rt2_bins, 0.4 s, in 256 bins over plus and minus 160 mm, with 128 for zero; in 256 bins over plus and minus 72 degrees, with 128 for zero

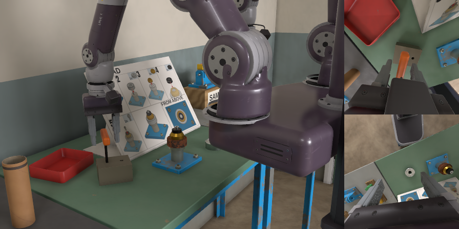R 316 -152 242, 0 0 -100, 0 100 0, 94. L 434 267 120, 0 -1 -100, -41 -91 1, 50. Base. Camera -374 733 456, 72 -63 -29, -66 -75 -2

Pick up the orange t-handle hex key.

0 128 128 128 128 128 128 0 128 128 103 128 128 128 119 128 128 128
